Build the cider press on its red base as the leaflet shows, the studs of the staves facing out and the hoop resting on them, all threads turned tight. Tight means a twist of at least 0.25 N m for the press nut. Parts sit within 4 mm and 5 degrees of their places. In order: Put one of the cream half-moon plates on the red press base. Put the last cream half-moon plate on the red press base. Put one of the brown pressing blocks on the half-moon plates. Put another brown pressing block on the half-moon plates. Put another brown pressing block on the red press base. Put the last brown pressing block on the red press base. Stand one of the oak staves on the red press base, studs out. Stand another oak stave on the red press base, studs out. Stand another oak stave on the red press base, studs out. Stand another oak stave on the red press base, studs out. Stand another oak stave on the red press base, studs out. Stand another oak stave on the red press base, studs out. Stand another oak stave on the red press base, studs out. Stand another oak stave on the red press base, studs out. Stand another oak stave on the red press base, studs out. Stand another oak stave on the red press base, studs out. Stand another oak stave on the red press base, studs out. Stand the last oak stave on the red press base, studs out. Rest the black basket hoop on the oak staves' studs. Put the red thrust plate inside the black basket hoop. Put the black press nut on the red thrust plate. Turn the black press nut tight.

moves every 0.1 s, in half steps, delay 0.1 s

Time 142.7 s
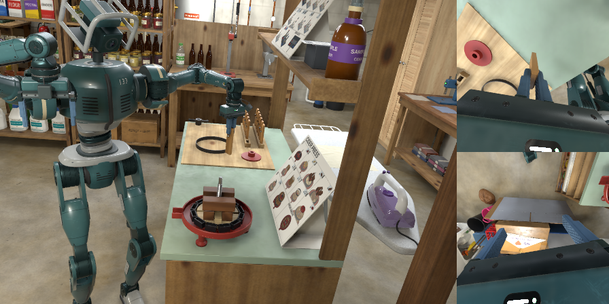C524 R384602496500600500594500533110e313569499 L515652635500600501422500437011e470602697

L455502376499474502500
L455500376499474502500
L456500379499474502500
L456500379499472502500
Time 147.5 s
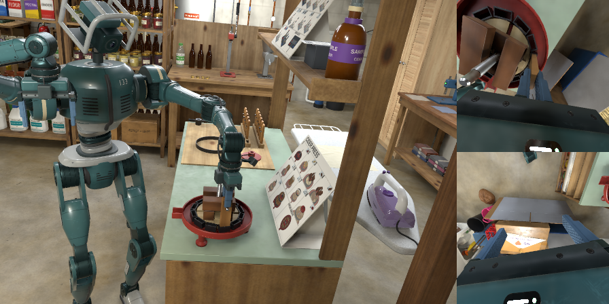C524 R384602496500600500594500533110e313570499 L513662505501600500529500404011e496607579

L500502500500500500513
hold
hold
hold
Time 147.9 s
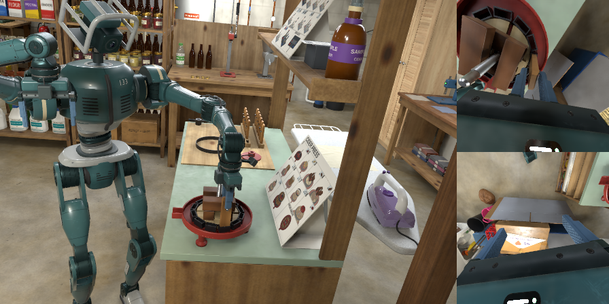C524 R384602496500600500594500533110e313570499 L513662505501600500529500404024e496607579

L500492500
L500468500
L500442503
L502422517500504500500
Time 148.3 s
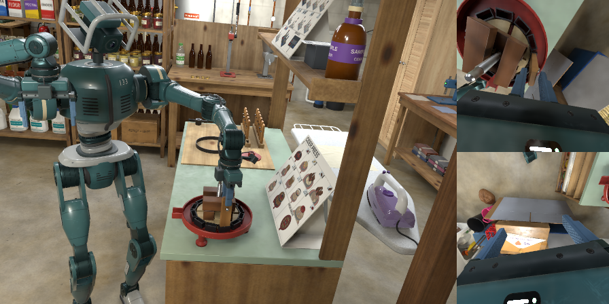C524 R384602495500600500594500533110e313570499 L513658505501600500529500404024e496606579

L504422538499510502500
L510444570500516503500
L513472600500522503500
L515490619499528504500
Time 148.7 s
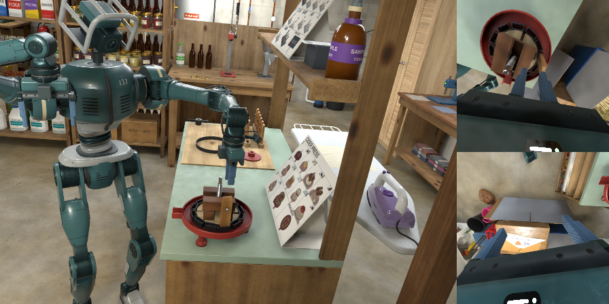C524 R383602495500600500594500533110e313570499 L515644516501600500521500402024e502599588

L517498628501530506503
L516500632501530506500
L516502632501530506500
L519502632501532506500
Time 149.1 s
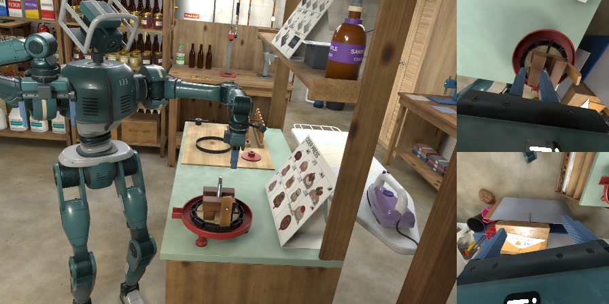C524 R384602495500600500594500533110e313570499 L518643543498600499500499400027e512601615

L517500630502532504500
L517500630502530504500
L517502630504530505500
L519502632504530505500
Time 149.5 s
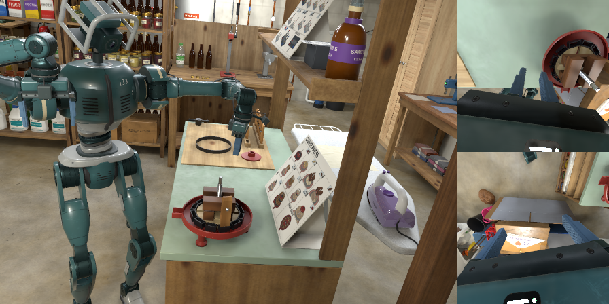C524 R384602495500600500594500533110e313570499 L522643571495600501477499403027e512602641

L519500632502530504503
L517500630502530504500
L517500630502530504500
L517500630502530504500
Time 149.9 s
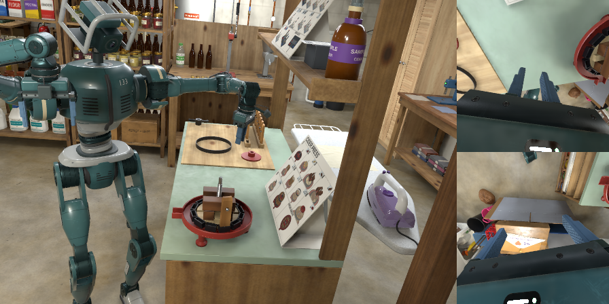C524 R384602496500600500594500533110e313570499 L525644599492600503456500410030e504602664

L519500632505530504500e444502578
L520500630505532504500e444506568
L518500629503532502500
L520500630503530502500e441484556
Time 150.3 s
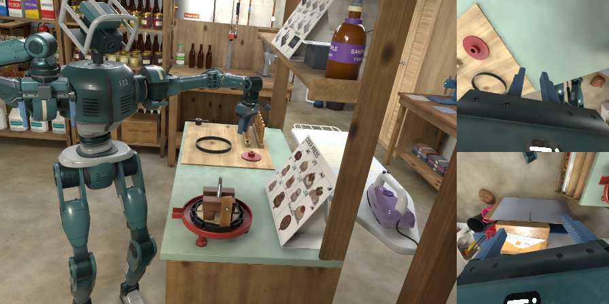C524 R384602495500600500594500533110e313570499 L529644627490599507437500422030e491603681

L519500632504530501503e440456547
L520498630504530501500e439444541
L520496630506532502500
L521496631504532501500
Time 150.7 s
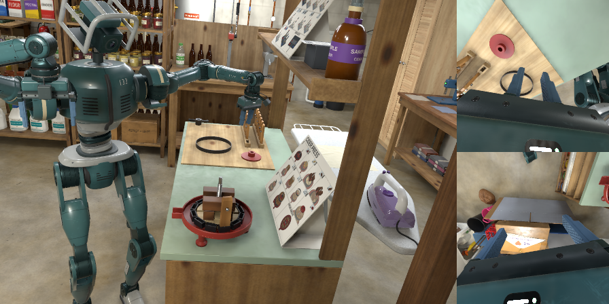C524 R383602496500600500594500533110e313570499 L533644655490599512422500438033e478596692

L521500631504530501500
L519500632504530501500
L519500632506532502500e476496512
L519500632506532502500e484500508
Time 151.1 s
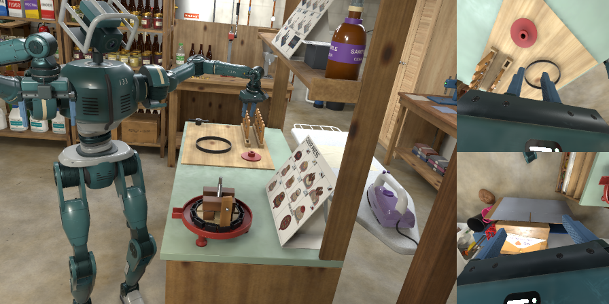C524 R384602496500600500594500533110e313570499 L537644683492598516410500457033e469592697

L523500630506530499503e492500504
L521500631506530499500e497500500
L521502628506530499500e510506497
L522510624506530499500
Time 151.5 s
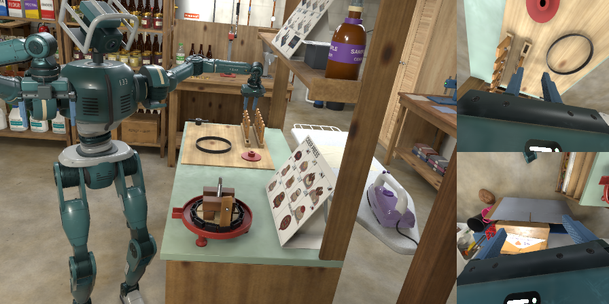C524 R384602496500600500594500533110e313570499 L541644711495598520403500478036e467592697

L520526613506528499500
L515558584506520499500
L510580553503514500500
L508578523
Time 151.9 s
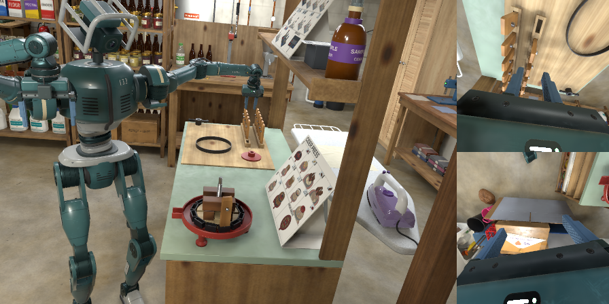C524 R384602496500600500594500533110e313570499 L543652732499597523400500494036e472595696

L505560506
L502532497
L501510498
hold
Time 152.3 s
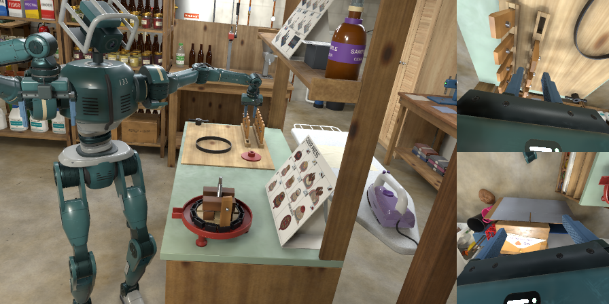C524 R384602496500600500594500533110e313570499 L544662734499597524400500497036e474600695

hold
hold
L501504498
L500524497502500501500
L498546499
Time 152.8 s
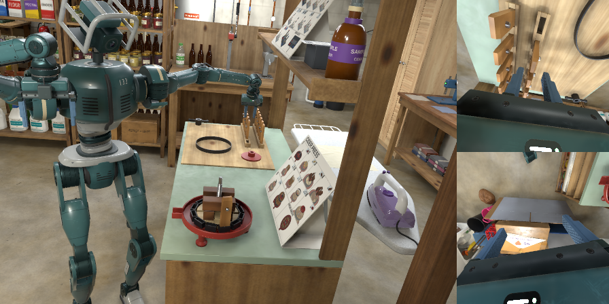C524 R384602495500600500594500533110e313570499 L544663734499597524400500496036e474600695

L498554499
L498548499501500498464e500524500
L501528498e500516500
L500508500500500500500e503510500
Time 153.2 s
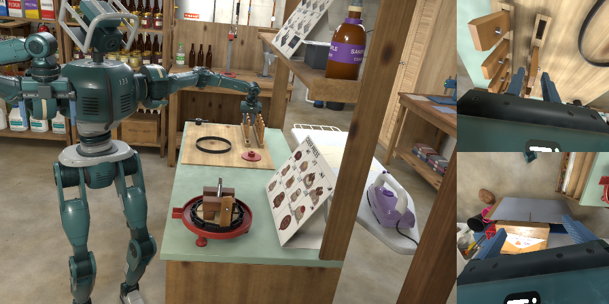C524 R384601496500600500594500533110e313570499 L544673734499597525400500497029e475604695

Le503502500
hold
hold
L500496500
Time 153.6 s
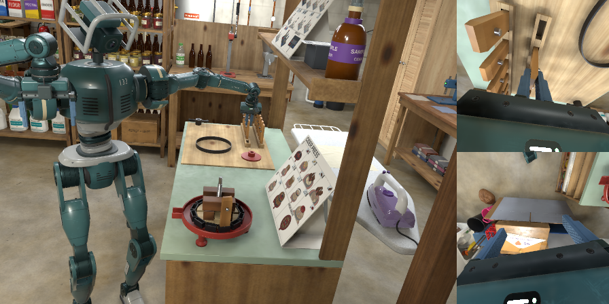C524 R384602496500600500594500533110e313570499 L544674734499597525400500497011e475605694

L500470500
L500440497
L501412486500496500500
L498402469500490500500e485460506
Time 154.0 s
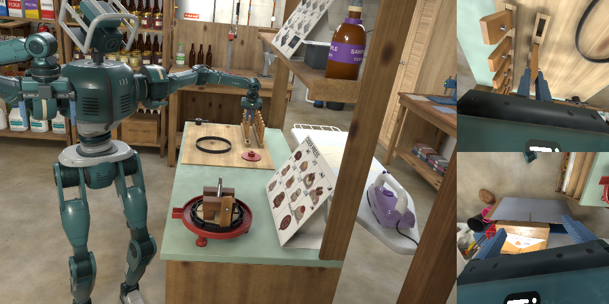C524 R384602496500600500594500533110e313570499 L544665733499597525400500496011e474602695

L497422435500480500500e482466507
L495452404500472500500e484476505
L492480381500466500500e496484502
L491496368497460500500e505492496
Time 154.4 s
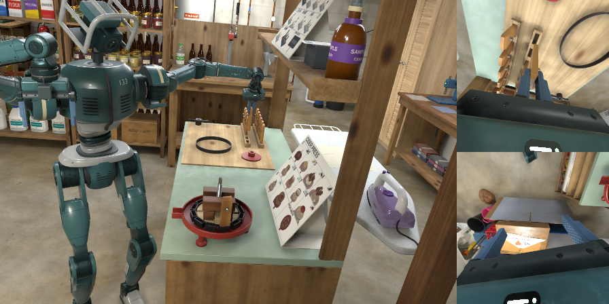C524 R384602496500600500594500533110e313570499 L543651718496597525402501480011e471595696

L491502363497458500500e516502492
L492504361499458502500e525508486
L493502360499460502500
L492504361497460500500
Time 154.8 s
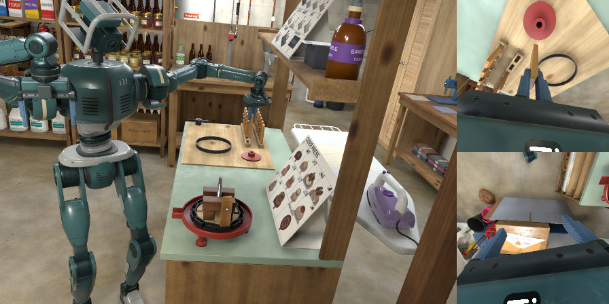C524 R384602496500600500594500533110e313570499 L542651689489597523412501452011e473594695

L491502363497458500500
L491502363499458502500e548514466
L492502361499460502500e553518460
L492502361499460502500e555520454
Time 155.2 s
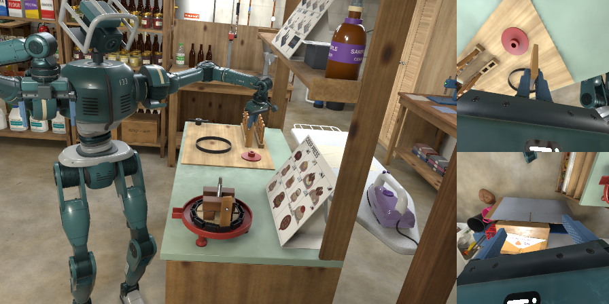C524 R384602496500600500594500533110e313570499 L540651660483597518430501429011e482596689

L492502364500458500500e553518450
L492502364500458500500
L492502364500460500500
L493502362497460500500
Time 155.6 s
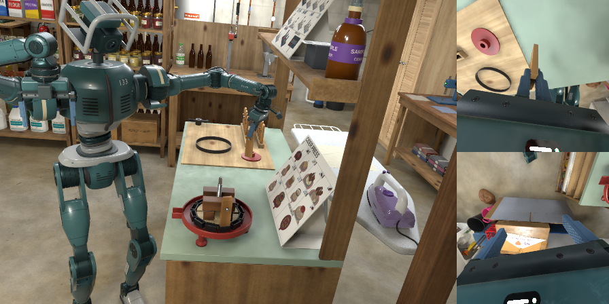C524 R384602496500600500594500533110e313570499 L539651631479597512454501411011e494600678

L495500364497458500500
L492500364500458500500
L492502364500460500500e542514414
L495502364500460500500e536508409
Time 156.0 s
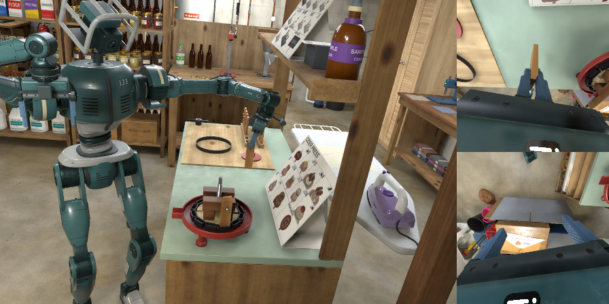C524 R384602496500600500594500533110e313570499 L537651601476597505482501402011e505604662

L495500364500458500500
L495500364498458499500
L495500364498460499500
L495502364498460499500
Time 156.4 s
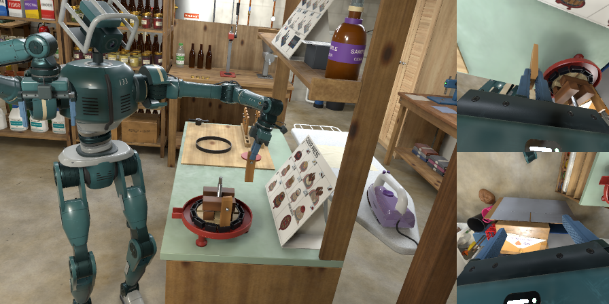C524 R384602495500600500594500533110e313570499 L536652572476597498512501401011e512606642

L495502364500460500500
L495500364500460500500
L495500364498460499500
L497502365500460497500
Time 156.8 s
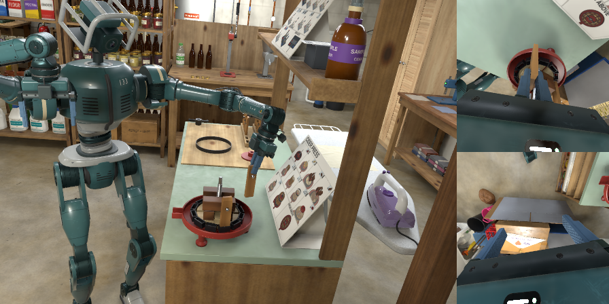C524 R384602496500600500594500533110e313570499 L535652543477597491541501409011e512607617

L493502372500460497500
L483502382498462499500
L463500410498468499500
L447502440500472500500
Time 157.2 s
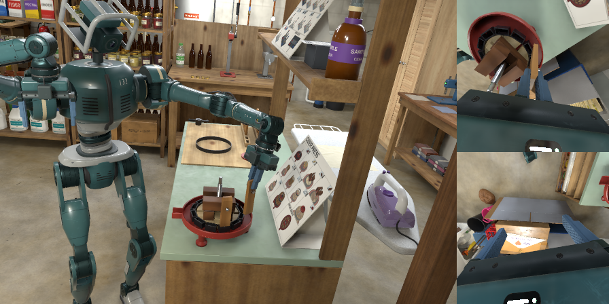C524 R384602495500600500594500533110e313570499 L532652517481597485564501424011e504605591

L457514468500480500500
L474524485500490500500
L489520494
hold
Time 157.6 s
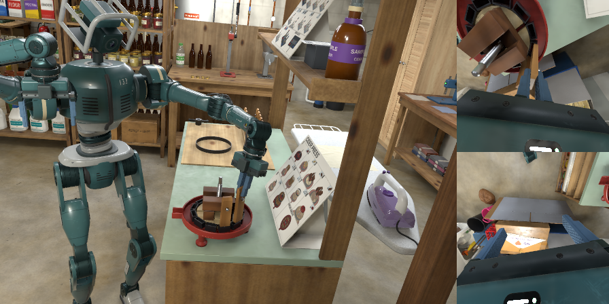C524 R384602496500600500594500533110e313570499 L524655510484597483573500432011e502607588

hold
hold
L498500503
L495500506
L492502507498498499500
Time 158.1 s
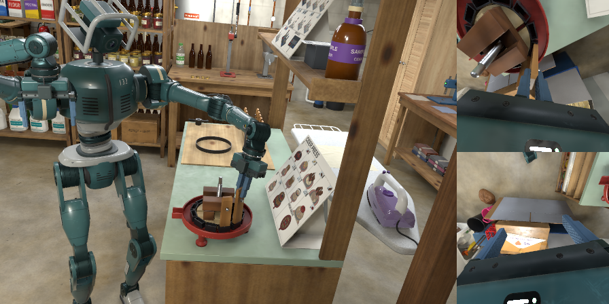C524 R384602495500600500594500533110e313570499 L523656510484597483573500432011e502608589

L495504504
L498506503
L499508502
L500510500
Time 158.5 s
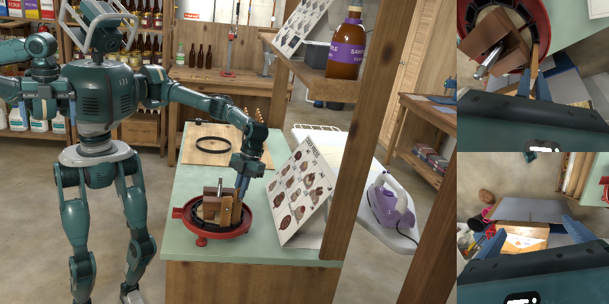C524 R384602495500600500594500533110e313570499 L522657511484597482574499432011e504609591

L500512500
L500510500
L500510500
L500510500
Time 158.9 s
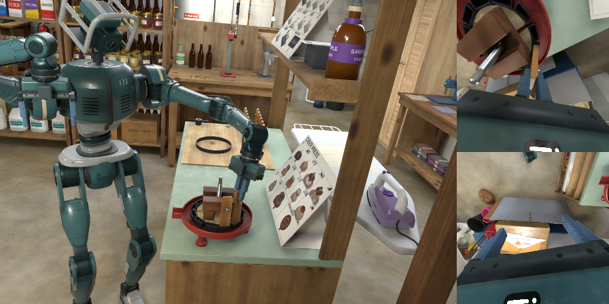C524 R384602495500600500594500533110e313570499 L523659511484597482574499432011e504610591

L500510500
L500510500
L500510500
L500508500
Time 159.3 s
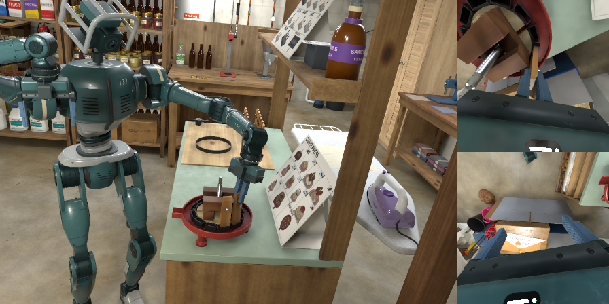C524 R384602495500600500594500533110e313570499 L523661511484597482574500432011e504611591

hold
hold
L500504500500500500513
hold
hold
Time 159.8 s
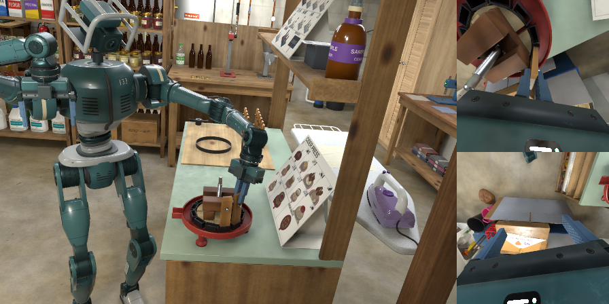C524 R384602496500600500594500533110e313570499 L523662511484597482574499432015e504611591

hold
L499486502
L500462500
L501448506500502500500
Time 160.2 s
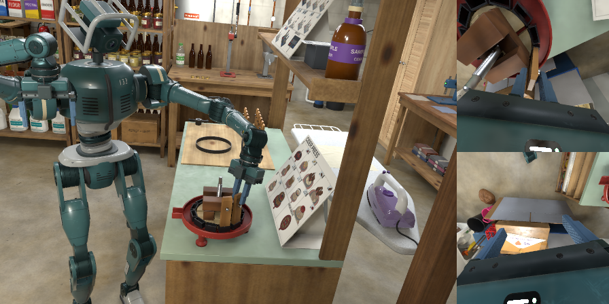C524 R384602495500600500594500533110e313570499 L522661511484597482574500432024e504611592

L502452521500506500500
L504468548500514500500
L506486582499524502500
L507498610498532503500
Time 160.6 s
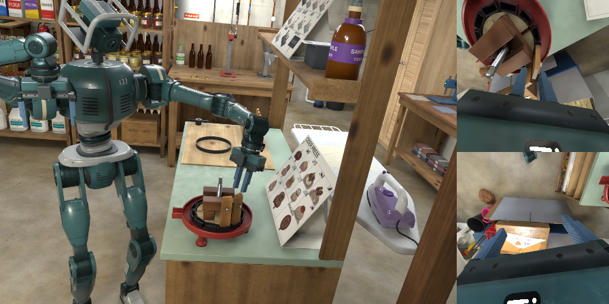C524 R383602495500600500594500533110e313570499 L523652516484597483570499429024e506607596

L509500627498536503500
L509498632499538504503
L507498633499540504500
L509500634499540504500
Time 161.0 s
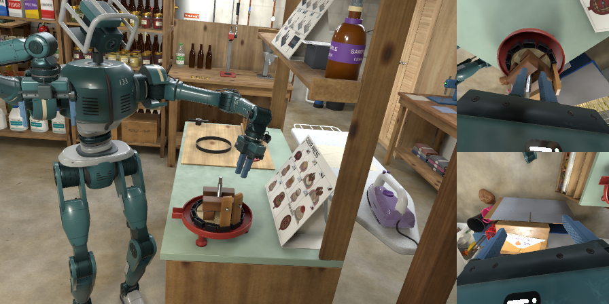C524 R384602496500600500594500533110e313570499 L525651541478597486550499414024e512609620

L509502634500538503500
L510500633500538503500
L510500633499540504500
L511500636501540506500
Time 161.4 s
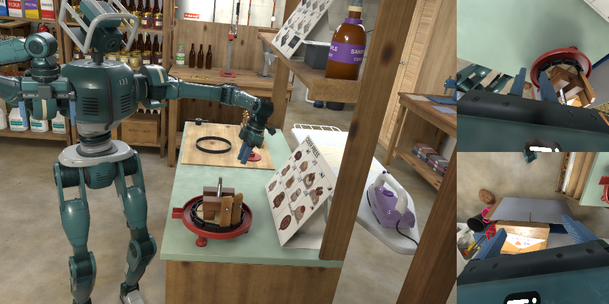C524 R384602496500600500594500533110e313570499 L526651570473596492524499403027e511608643

L512500634502538504500
L512500634500538503503
L510500633500540503500
L510500633502540504500
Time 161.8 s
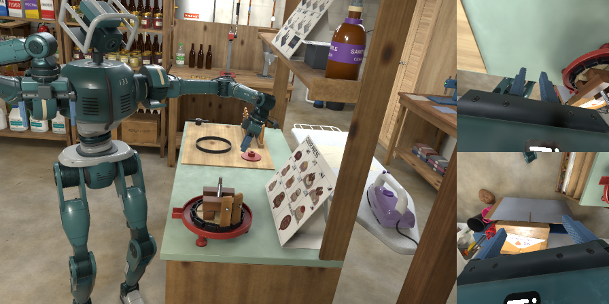C524 R384602495500600500594500533110e313570499 L529652598469595500496499400028e505604662

L512500634502538504500
L512500634503538502500e459486562
L512498634503538502500e456490555
L513498632502538501500e456482549
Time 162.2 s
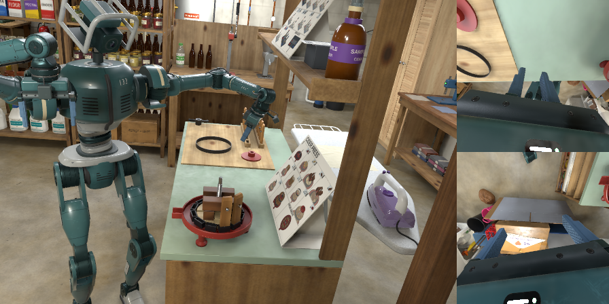C524 R384602495500600500594500533110e313570499 L531652627468594510468500405030e496600676

L515500634503538502500
L515500634503540502503e459460534
L514498631503540502500e458450529
L515496634503540502500e461462526
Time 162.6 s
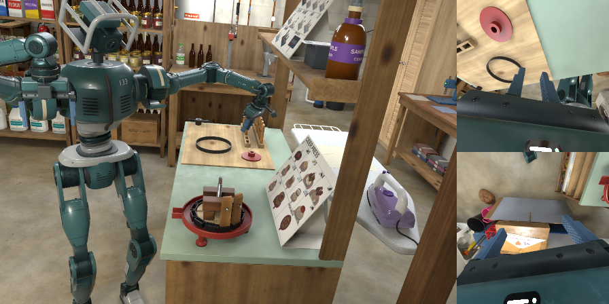C524 R384602496500600500594500533110e313570499 L533652655470593520443499418033e486594686

L515498634503540502500
L515500634504540501500
L516500632504538501500
L516498632504538501500
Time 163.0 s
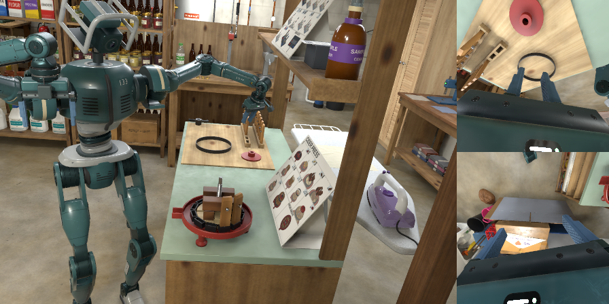C524 R384602496500600500594500533110e313570499 L536651684476592530422500437033e478588690

L516498632504540501500e476498515
L515500634504540501500
L516500632503540500500
L516500632503538500503
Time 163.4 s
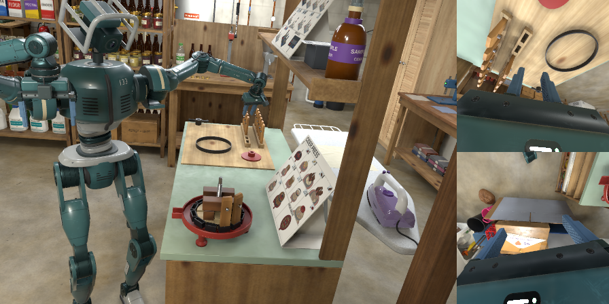C524 R384602496500600500594500533110e313570499 L539651712484591538408500462033e473586693

L517500630506538499500
L517510618506536499500
L514528591503528500500
L510546557503518500500
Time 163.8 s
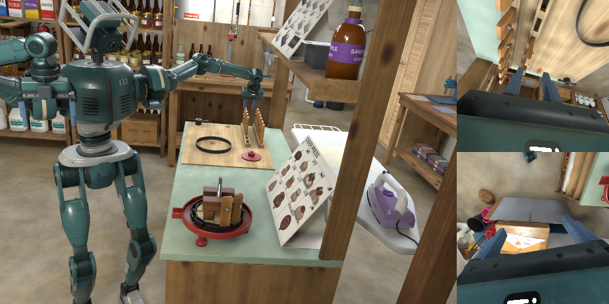C524 R384602496500600500594500533110e313570499 L542652740494590543401500488036e474589694

L508556526
L505548506501504498500
L503524500
hold
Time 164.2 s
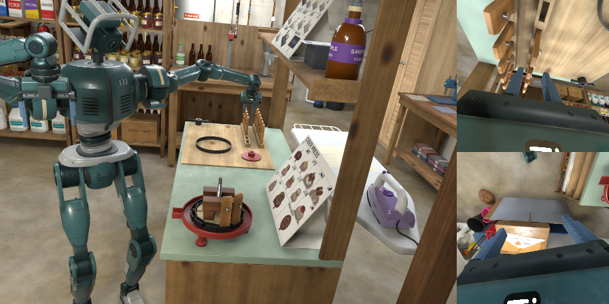C524 R384602496500600500594500533110e313570499 L543662748498590544400500496036e477596693

hold
hold
L501524498e504518501
L500548497499500502500
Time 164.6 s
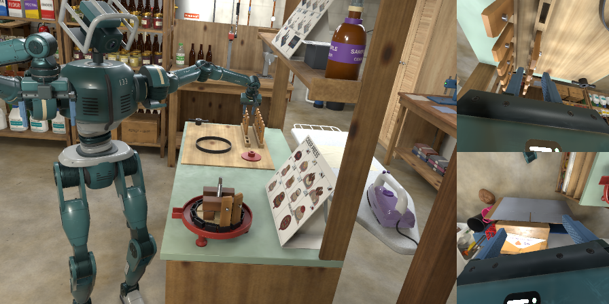C524 R384602495500600500594500533110e313570499 L543663748499590544400500496036e477596693

L502556497
L501548498500500500464
L500528500
hold
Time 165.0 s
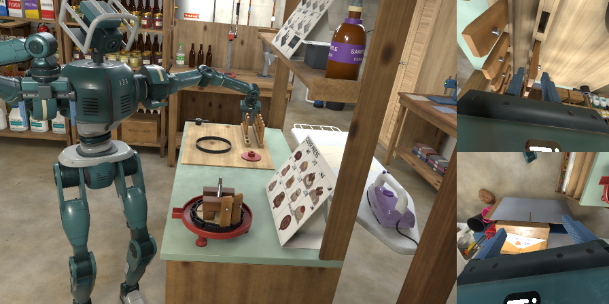C524 R384602496500600500594500533110e313570499 L544673747498590544400500497029e479602692

hold
hold
hold
L500496500
